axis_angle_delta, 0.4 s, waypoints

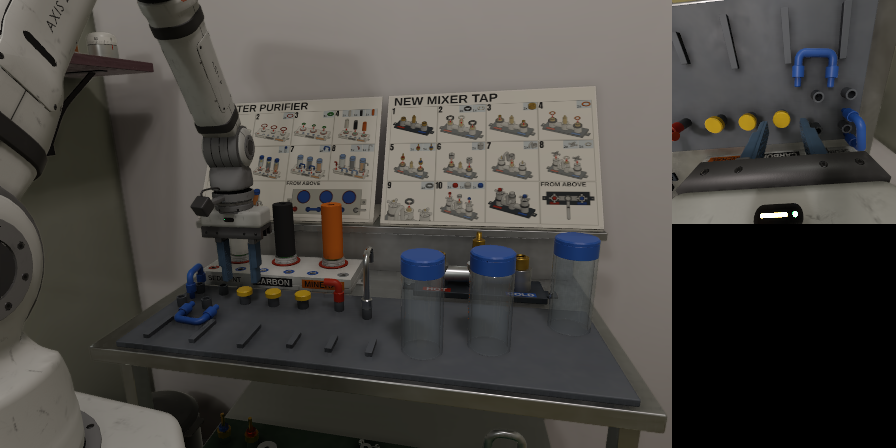R 546 79 64, 0 0 -100, -8 100 0, 44. Camera -92 -338 343, 91 33 -25, 33 -94 -4

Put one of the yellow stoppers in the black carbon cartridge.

position: 0.0 -0.2 -2.3; rotation: -0.11 0.99 0.10 0.1
